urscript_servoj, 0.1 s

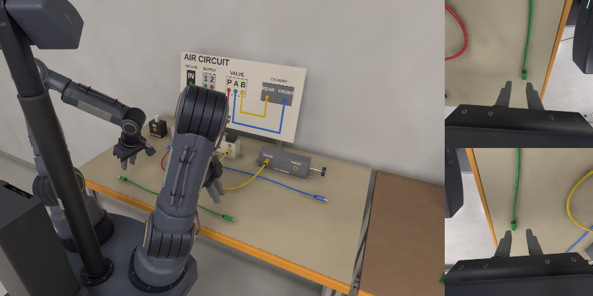R joints -35 11 -8 128 -42 65 135, 316 -202 80, 6 -37 -93, 99 11 2, 28. L joints 16 20 53 126 -51 79 150, 318 185 80, 6 37 -93, -99 12 -2, 28. Torso joints 503. Base. Camera -334 -563 728, 75 40 -53, 47 -89 -1
servoj([-0.6064, 0.1979, -0.1471, 2.2285, -0.7271, 1.1425, 2.3649]) # right
rq_move(189) # right
servoj([0.2828, 0.3556, 0.9290, 2.2053, -0.8970, 1.3747, 2.6171]) # left
rq_move(189) # left
set_torso([0.503])
set_base([0.000, 0.000, 0.0000])

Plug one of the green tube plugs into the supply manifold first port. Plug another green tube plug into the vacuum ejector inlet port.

servoj([-0.5845, 0.2136, -0.1724, 2.2543, -0.7251, 1.1264, 2.4268]) # right
servoj([0.2727, 0.3792, 0.8914, 2.2269, -0.8924, 1.3734, 2.7062]) # left
